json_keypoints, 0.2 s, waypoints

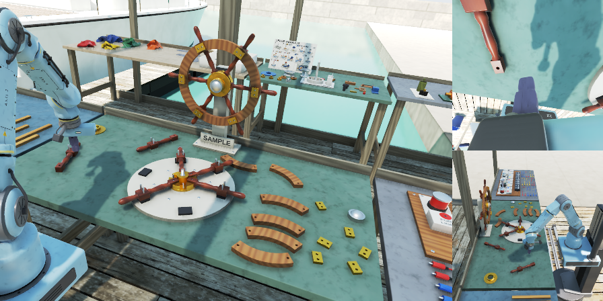R 487 192 95, 2 -3 -100, 52 -85 4, 0. Base. Camera -250 -608 651, 84 26 -48, 34 -94 8
{"arm": {"points": [484.1, 195.9, 214.6, 481.9, 200.6, 94.3, 492.4, 183.5, 95.1]}, "base": [0.0, 0.0, 0.000]}

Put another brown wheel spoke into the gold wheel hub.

{"arm": {"points": [477.2, 211.2, 219.6, 466.3, 231.6, 98.8, 493.4, 184.9, 100.6]}, "base": [0.0, 0.1, 0.000]}
